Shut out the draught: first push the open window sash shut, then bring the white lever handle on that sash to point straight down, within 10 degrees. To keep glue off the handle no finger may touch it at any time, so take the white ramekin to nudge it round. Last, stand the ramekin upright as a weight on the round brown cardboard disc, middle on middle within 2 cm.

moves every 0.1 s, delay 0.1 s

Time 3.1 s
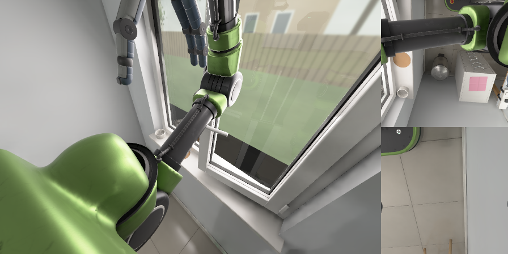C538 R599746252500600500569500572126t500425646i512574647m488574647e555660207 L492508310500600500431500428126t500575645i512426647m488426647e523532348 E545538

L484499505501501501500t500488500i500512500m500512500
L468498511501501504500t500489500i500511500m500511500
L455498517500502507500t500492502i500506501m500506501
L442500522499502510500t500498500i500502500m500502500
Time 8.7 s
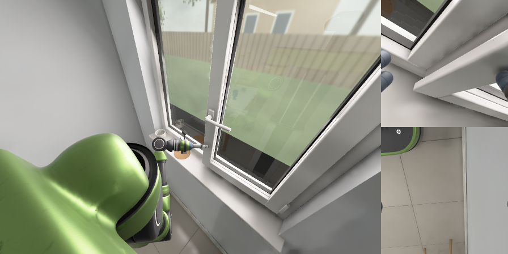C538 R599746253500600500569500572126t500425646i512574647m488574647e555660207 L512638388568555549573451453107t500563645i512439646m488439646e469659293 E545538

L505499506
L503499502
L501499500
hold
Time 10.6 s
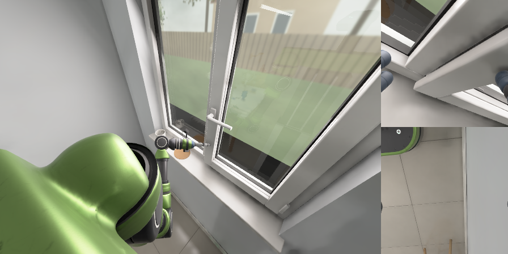C538 R599746253500600500569500572126t500425646i512574647m488574647e555660207 L514638390568554549573451453106t500562645i512439646m488439646e469658296 E545538

L504499504
L505499504
L505499504
L505499504t500500501
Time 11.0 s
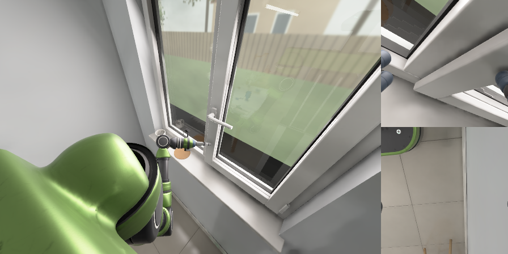C538 R599746253500600500569500572126t500425646i512574647m488574647e555660207 L515638392568554549573451453106t500562645i512439646m488439646e469658297 E545538

L505499504
L505499504
L507499505
L500500499
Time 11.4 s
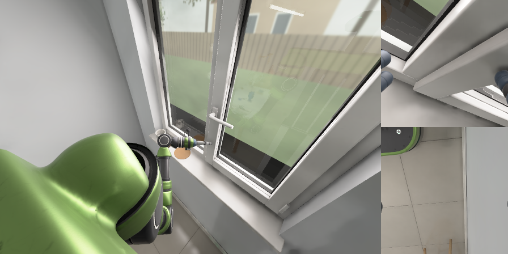C538 R599746253500600500569500572126t500425646i512574647m488574647e556660208 L517638393569554549573451452106t500562646i512439646m488439646e470658299 E545538

L500500499
hold
hold
hold
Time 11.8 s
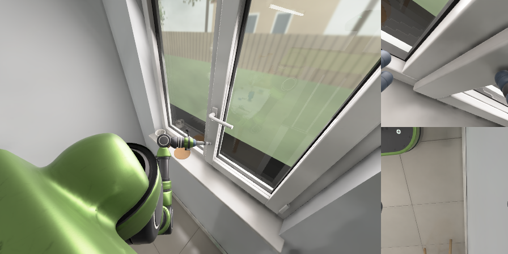C538 R599746253500600500569500572126t500425646i512574647m488574647e556660207 L516638393569554549573451452106t500562646i512439646m488439646e469658298 E545538

hold
L497500497t500501499
L491501495500498501500
L479503496500498502500
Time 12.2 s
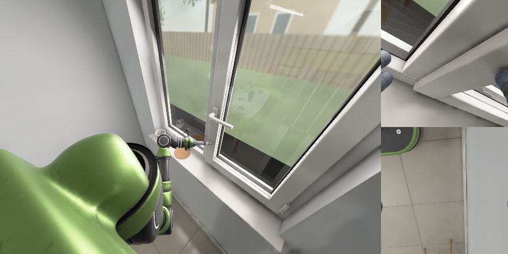C538 R599746253500600500569500572126t500425646i512574647m488574647e556660207 L516638393568554549573451452107t500562646i512439646m488439646e469658298 E545538

L467505500500497503500t500499500
L456508512500495505500t500499500
L451512523499493507500
L450514535498491509500
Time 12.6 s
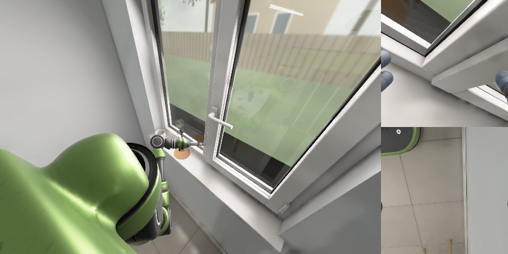C538 R599746253500600500569500572126t500425646i512574647m488574647e555660207 L504640394564557552577454456106t500562645i512439646m488439646e467658298 E545538

L451516542498489510500
L454516546498489510500
L456515548499489510500
L457514549499489510500
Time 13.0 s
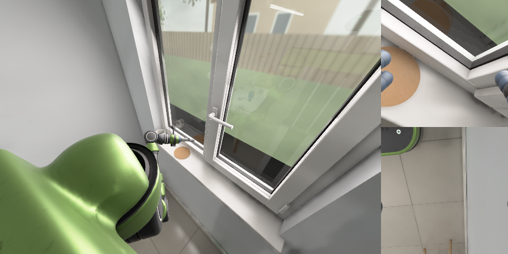C538 R599746252500600500569500572126t500425646i512574647m488574647e555660207 L487646409551564557586462466106t500562645i512439646m488439646e463655306 E545538

L457514550499488510500
L458514550498488510500
L459514551498489510500
L458514551498489510500
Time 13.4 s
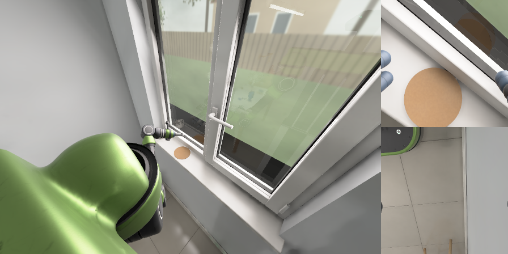C538 R599746252500600500569500572126t500425646i512574647m488574647e555660207 L472652426536571561593471479106t500562645i512439646m488439646e459650318 E545538

L457514550499489511500
L455513548499488511500
L454513545499488511500
L451514543498489511500
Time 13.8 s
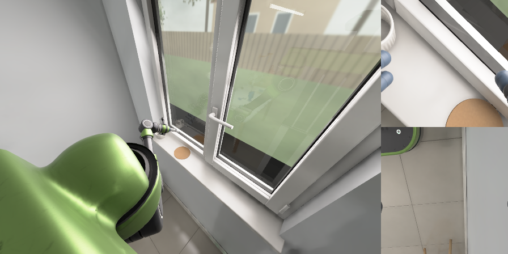C538 R599746252500600500569500572126t500425646i512574647m488574647e555660207 L456657444519576563598482491106t500562645i512439646m488439646e454643329 E545538

L450514541498489511500
L452513536499490510500
L457512530499491509500
L468509521499493507500
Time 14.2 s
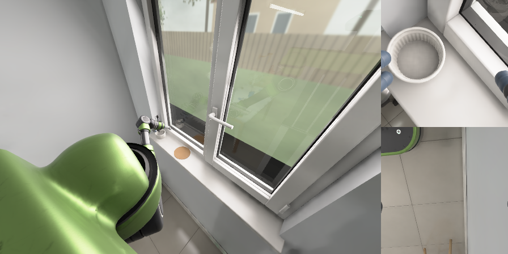C538 R599746252500600500569500572126t500425646i512574647m488574647e556660207 L439663458502579562600494504106t500562645i512439646m488439646e449633340 E545538

L479505513500495505500
L489501506
hold
L499499499500500501500
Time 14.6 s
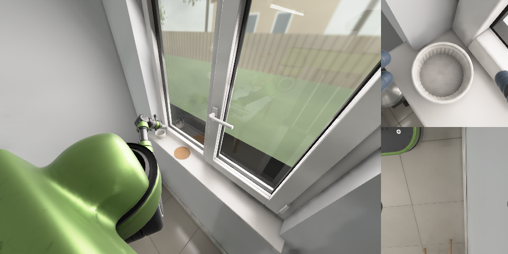C538 R599746252500600500569500572126t500425646i512574647m488574647e556660206 L432665462495579561600499509106t500562645i512439646m488439646e446627345 E545538

hold
hold
hold
L500503500
L500508502t500496500i500504500m500504500
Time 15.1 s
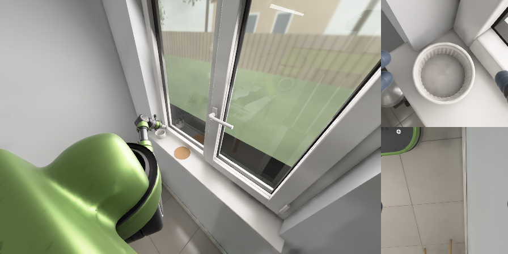C538 R599746252500600500569500572126t500425646i512574647m488574647e556660207 L431665463495579561600500509106t500562645i512439646m488439646e446626345 E545538

L501518505t500490501i500507501m500507501
L501527507t500497500i500503500m500503500
L501534508i500501500m500501500
L501534508500501500500t500503500
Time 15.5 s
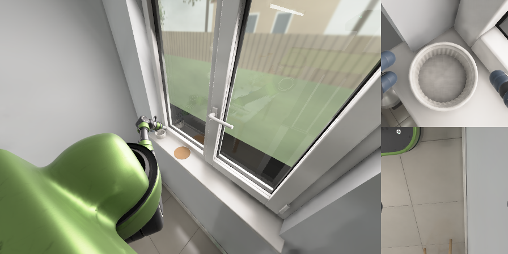C538 R599746252500600500569500572126t500425646i512574647m488574647e556660207 L431669464495579561600500509096t500556646i512443647m488443647e446624347 E545538

L501527506
L500518503
L500509500500500500500
hold
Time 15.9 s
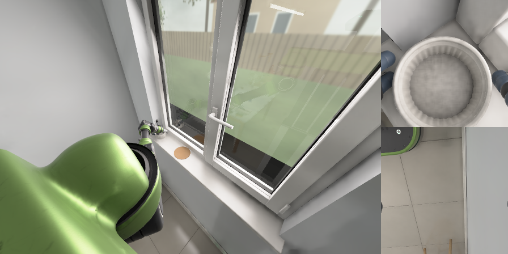C538 R599746252500600500569500572126t500425646i512574647m488574647e556660206 L432681467495579561600500508099t500558646i512443647m488443647e444617352 E545538

hold
Lt500496500i500504500m500504500
Lt500488500i500512500m500512500
Li500512500m500512500
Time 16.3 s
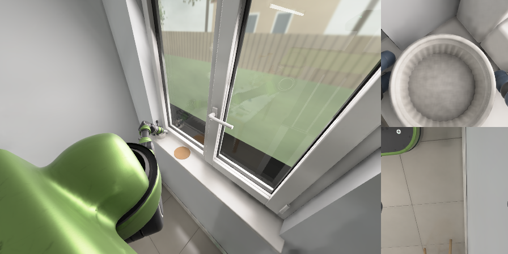C538 R599746252500600500569500572126t500425646i512574647m488574647e556660207 L432682468495579561600500508097t500558646i512444647m488444647e444615353 E545538

Lt500489500i500512500m500512500
Lt500496500i500503500m500503500
Lt500483499i500510500m500514500
Lt500470495i500520498m500524498
Lt500466494i500524497m500527497
Lt500464493i500527496m500532496
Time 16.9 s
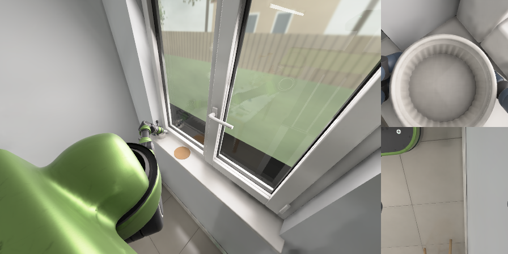C538 R599746252500600500569500572126t500425646i512574647m488574647e556660206 L432682468495579561600500508077t500547645i512455647m488451646e444615353 E545538

Lt500465493i500528496
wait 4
L500497497
L500496496
hold
hold
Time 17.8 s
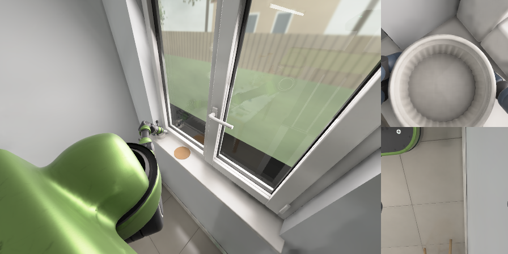C538 R599746252500600500569500572126t500425646i512574647m488574647e556660206 L432682467495579561600500508076t500546645i512455647m488451646e444616353 E545538

hold
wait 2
L500493497
L501488496
L502479492502501499500
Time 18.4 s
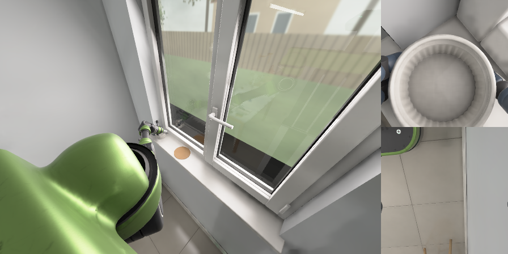C538 R599746252500600500569500572126t500425646i512574647m488574647e556660206 L432682467495579561600500508076t500546645i512455647m488451646e444617352 E545538

L506471485504503498500
L511463477508506496500
L518458470511508495500
L524455463515510494500
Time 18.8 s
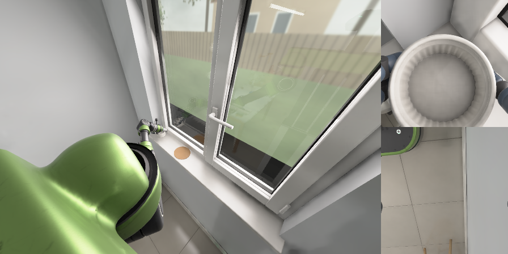C538 R599746252500600500569500572126t500425646i512574647m488574647e556660206 L433673464499577564600498505076t500546645i512455647m488451646e446626345 E545538

L528453459517511494500
L530453457519512494500
L531453457519512494500
L531454457519512494500
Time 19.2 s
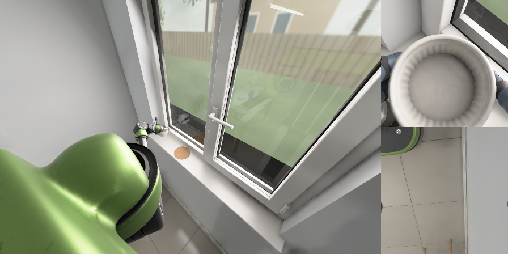C538 R599746252500600500569500572126t500425646i512574647m488574647e556660207 L443658452511563577599492492076t500546645i512455647m488451646e450640331 E545538

L531454457519511494500
L531454456519511494500
L531454456518511494500
L530454456518511494500
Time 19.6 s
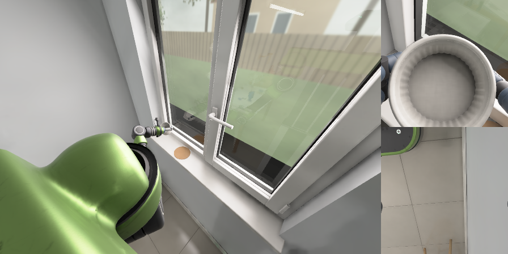C538 R599746252500600500569500572126t500425646i512574647m488574647e556660207 L454642438525544586597489477076t500546645i512455647m488451646e454649318 E545538

L530455456518511495500
L529455455518510495500
L529456455517510495500
L529456455517510495500
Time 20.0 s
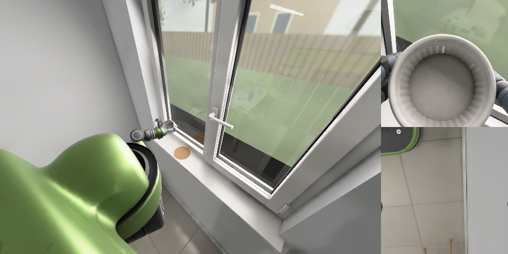C538 R599746252500600500569500572126t500425646i512574647m488574647e555660207 L465626423538524589592490463076t500546645i512455647m488451646e457654309 E545538

L530456455517511495500
L530456454517511494500
L529456454517510494500
L529457454517510494500
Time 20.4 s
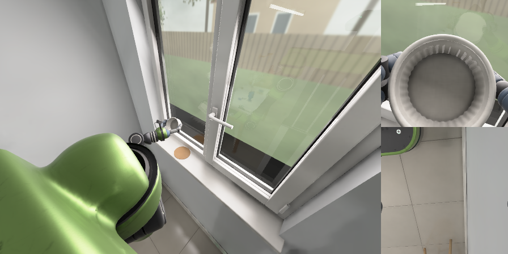C538 R599746252500600500569500572126t500425646i512574647m488574647e555660207 L475611408549504587587494451076t500546645i512455647m488451646e461656301 E545538

L529457455517510495500
L530457455517510495500
L531457456516510495500
L532457456516510495500
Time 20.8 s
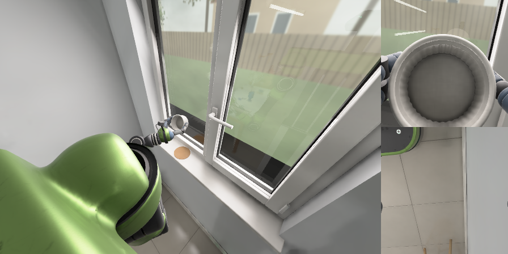C538 R599746253500600500569500572126t500425646i512574647m488574647e555660207 L486596393558484580581499441076t500546645i512455647m488451646e463658296 E545538

L533458457516510495500
L535459457517511495500
L536460458517511495500
L539462459516511495500
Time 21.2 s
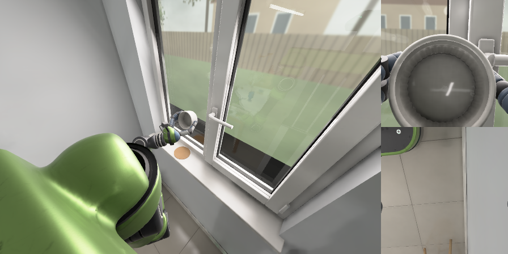C538 R599746253500600500569500572126t500425646i512574647m488574647e555660207 L496583380565469570574506433076t500546645i512455647m488451646e466658293 E545538

L542464461516511496500
L546467463515510496500
L549471465515509496500
L552476470513507496500
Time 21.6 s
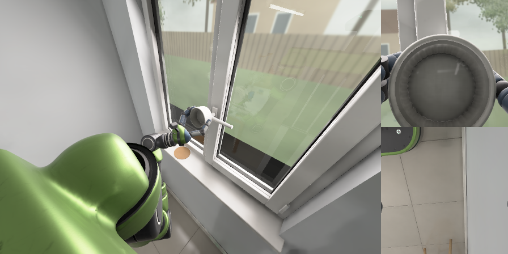C538 R599746253500600500569500572126t500425646i512574647m488574647e555660207 L512569365571452552565517426076t500546645i512455647m488451646e468658295 E545538

L553481475512505496500
L550488484509503497500
L544494494506502498500
L534500504
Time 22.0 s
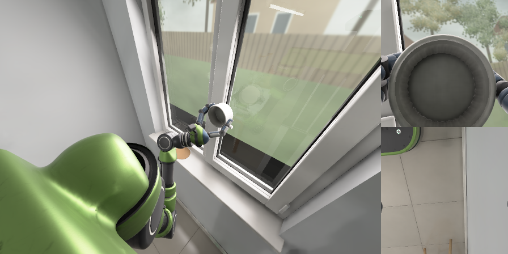C538 R599746253500600500569500572126t500425646i512574647m488574647e555660207 L531561357572443539561525425076t500546645i512455647m488451646e473658297 E545538

L525503510502501500500
L515503511
L509502508
L504500504
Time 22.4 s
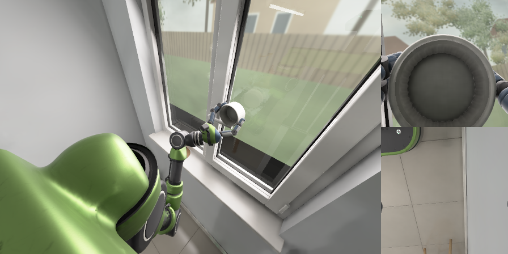C538 R599746253500600500569500572126t500425646i512574647m488574647e555660207 L540562359572441537560527425076t500546645i512455647m488451646e476657300 E545538

hold
hold
hold
hold
hold
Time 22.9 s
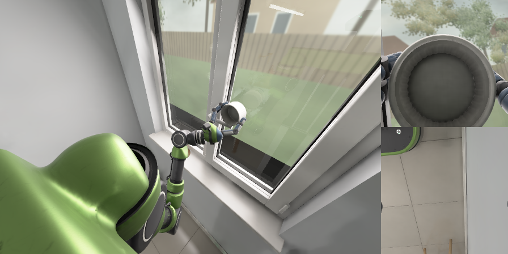C538 R599746252500600500569500572126t500425646i512574647m488574647e555660207 L542562360572441536560527425076t500546645i512455647m488451646e476657301 E545538

L499500500
L498501500
hold
hold
L500499498
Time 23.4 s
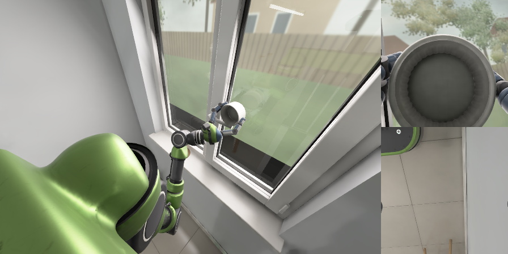C538 R599746252500600500569500572126t500425646i512574647m488574647e555660207 L541563361572441536560527425076t500546645i512455647m488451646e476657300 E545538

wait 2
L499501498
L499503498
L500508498
L500512498
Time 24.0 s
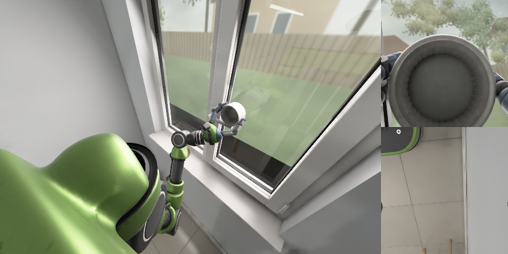C538 R599746252500600500569500572126t500425646i512574647m488574647e555660207 L542563361572441536560527425076t500546645i512455647m488451646e476657300 E545538

L501517498502499502500
L502520497505498505500
L503527497509497510500
L504534499511496513500
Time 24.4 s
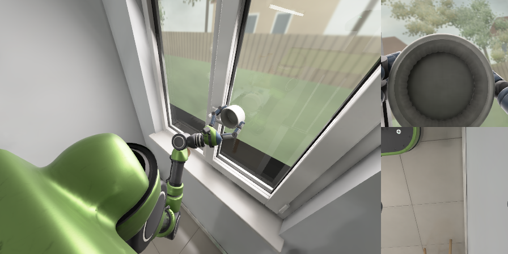C538 R599747253500600500569500572126t500425646i512574647m488574647e555660208 L542567360572441535561530426076t500545645i512454647m488450647e476658297 E545538

L503537500514496516500
L501538502515495517500
L498539504516495517500
L495539506515495517500
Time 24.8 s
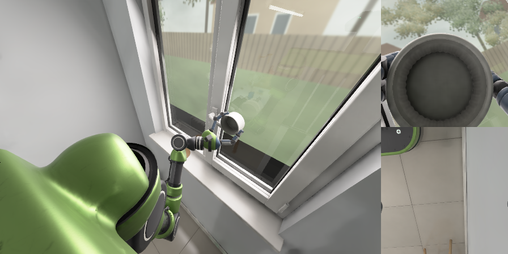C538 R599747253500600500569500572126t500425646i512574647m488574647e555660209 L544576360580447529557552437076t500544645i512453647m488449647e475658297 E545538

L493538508516495516500
L491538510516495516500
L488537513516495516500
L486537516516495515500
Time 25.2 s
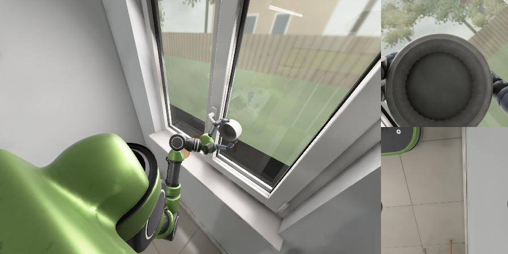C538 R599747254500600500569500572126t500425646i512574647m488574647e555660209 L544584360587456524550572452076t500544645i512453647m488449647e474658297 E545538

L484535518517495515500
L481534520517495514500
L479531522517496514500
L477529523517496513500
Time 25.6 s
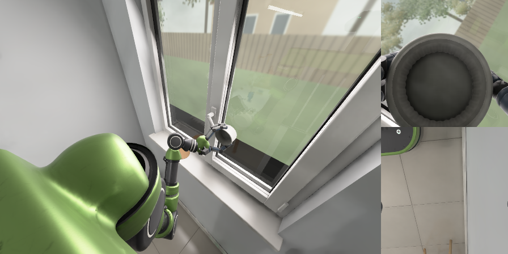C538 R598747254500600500569500572126t500425646i512574647m488574647e554660209 L540595363593469518535591476076t500544645i512453647m488449647e472658298 E545538

L477526524516497513500
L477523524514497512500
R498499501 L478518522512497510500
L479515520510497507500
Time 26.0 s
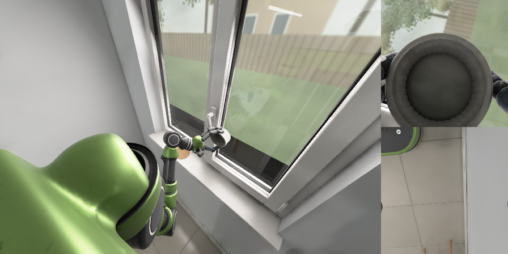C538 R598747254500600500569500572126t500425646i512574647m488574647e554660209 L536603368597481514520598497076t500544645i512453647m488449647e471658301 E545538

L480512519508498506500
L481511518506498505500
L483509517505498504500
L483508516504498503500
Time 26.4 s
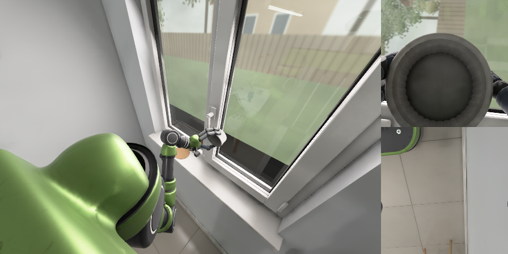C538 R598747254500600500569500572126t500425646i512574647m488574647e554660209 L532606371598488513511599510076t500544645i512453647m488449647e470657303 E545538

L485507514502498502500
L486506513501498501500
hold
hold
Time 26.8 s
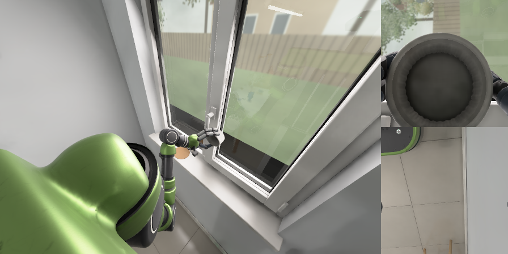C538 R598747254500600500569500572126t500425646i512574647m488574647e554660209 L531607373599492513506598516076t500544645i512453647m488449647e470657304 E545538

hold
L490503508
L492503505
L494503498
R498499502 L494504490
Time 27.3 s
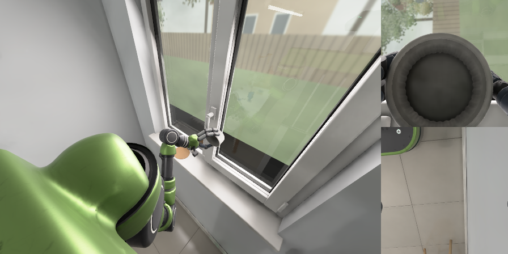C538 R598747254500600500569500572126t500425646i512574647m488574647e554660209 L531608372599492513506598517076t500544645i512453647m488449647e470657303 E545538

L487506481496498498500
R499499500 L479510474493497498500
L470517475487494497500
R500500497 L464525483481490495500i500528496m500532496
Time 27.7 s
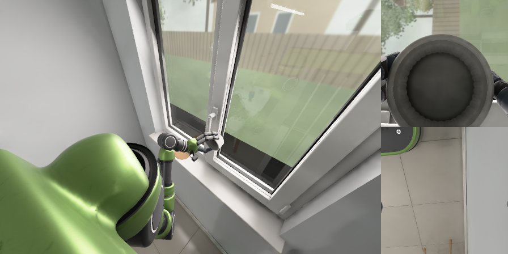C538 R599746252500600500569500572126t500425646i512574647m488574647e555659206 L529610365598491516507599513076t500545645i512454647m488450647e471659293 E545538

L463534499474485494500
L464540516470481494500
R500500500 L467543531467479495500
R499500501 L470542540466478496500
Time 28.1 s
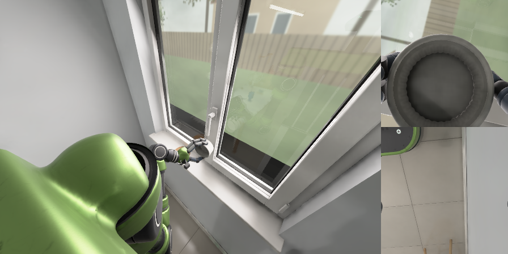C538 R599746253500600500570500572126t500425646i512574647m488574647e555660208 L516621365594492534514598487076t500545645i512454647m488450647e470660280 E545538

L474540544466478496500
R499499500 L477537545466478496500
L479535544466478497500
L480533543465478497500
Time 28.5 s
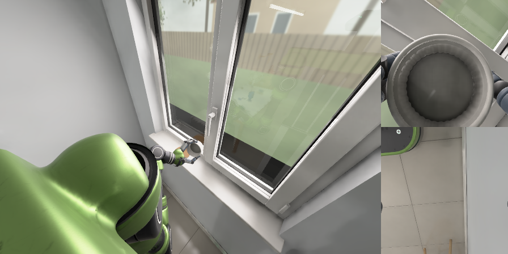C538 R599746252500600500569500572126t500425646i512574647m488574647e555660207 L507635380582505557527585454076t500545645i512454647m488450647e470660281 E545538

L480533542465477497500
L479533542465477497500
L478533540466477497500
L476532538466477497500
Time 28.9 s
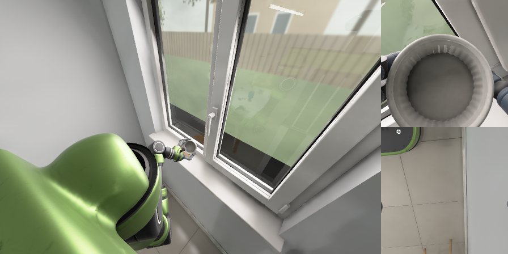C538 R599746253500600500569500572126t500425646i512574647m488574647e555660207 L499648395565529570545559433076t500545645i512454647m488450647e468659291 E545538

L475530534466477497500
L474529532466477497500
L474528529467478498500
L476527527468479498500
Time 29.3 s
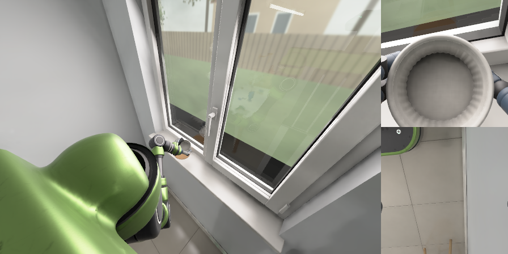C538 R599746252500600500569500572126t500425646i512574647m488574647e555660207 L490660408548556568566528430076t500545645i512454647m488450647e466656303 E545538

R500500499 L481527522473482499500
L487526518478486499500
L494526513486491500500
L500523509493495500500
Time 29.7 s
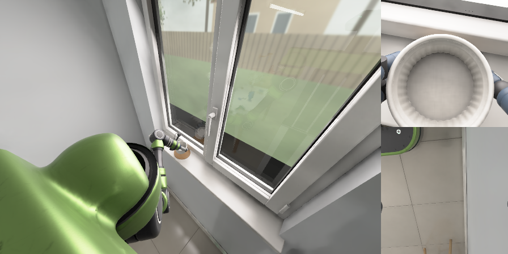C538 R599746252500600500569500572126t500425646i512574647m488574647e555660207 L483671416536576554581503441076t500545645i512454647m488450647e464652315 E545538

L503518504
L503511502
L502505500
hold
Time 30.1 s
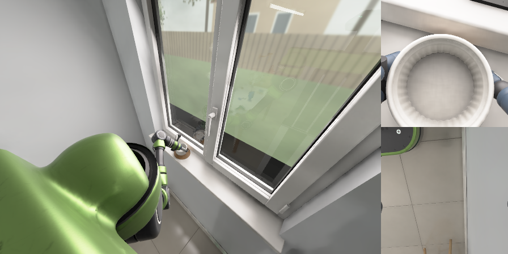C538 R599746252500600500569500572126t500425646i512574647m488574647e555660207 L483677419534579551583499445076t500545645i512454647m488450647e464651317 E545538

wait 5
L500498498
hold
hold
L500499497
L500501497
L500504496
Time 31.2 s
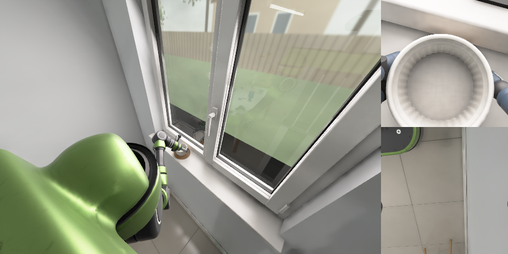C538 R599746252500600500569500572126t500425646i512574647m488574647e555660207 L483679420534579551583500445076t500545645i512454647m488450647e464651317 E545538

L500505497
L500505498
L500505498
L500505498
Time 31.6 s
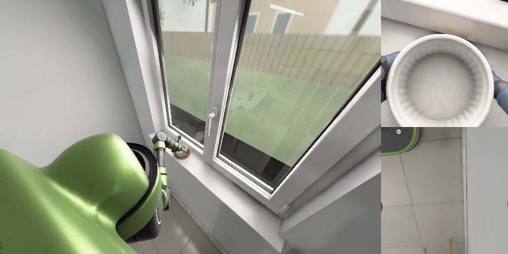C538 R599746252500600500569500572126t500425646i512574647m488574647e555660207 L483681419534579551583500445076t500545645i512454647m488450647e464651316 E545538

L500504498
L500498498
hold
hold
